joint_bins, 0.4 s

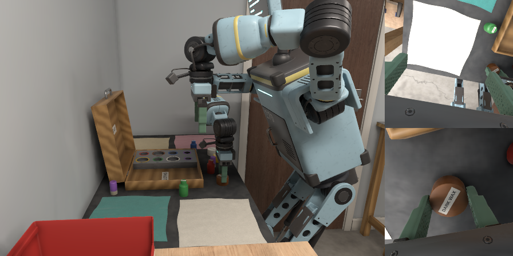R joints 118 -3 -115 106 -94 65 -71, 328 62 832, 1 0 -100, 0 -100 0, 49. L joints -5 136 38 108 128 -78 41, 446 287 1121, 0 0 -100, 0 -100 0, 110. Torso joints 430. Base. Camera 526 1061 1332, -7 -96 -28, -100 7 0

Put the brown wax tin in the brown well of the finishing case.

143 132 140 136 144 135 126 105 128 128 128 128 128 128 128 255 128 128 128 128
